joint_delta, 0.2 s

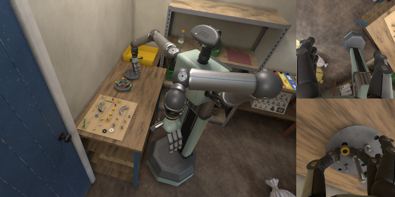R joints 69 103 -123 58 -45 32 -35, 78 -813 70, 0 5 -100, 0 100 5, 16, tips 0 -19 144, 23 78 145, 0 15 146, -23 79 144. L joints 155 32 -138 101 -78 49 -129, 493 264 496, 0 0 -100, 0 -100 0, 126, tips 0 76 145, 23 -74 147, 0 -74 147, -23 -74 147. Torso joints 837. Base. Camera 821 558 1135, -41 -59 -70, -86 51 8

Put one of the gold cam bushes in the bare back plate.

R509492473498524502517485t500509497i500501500m500487495r500500500 B500500500
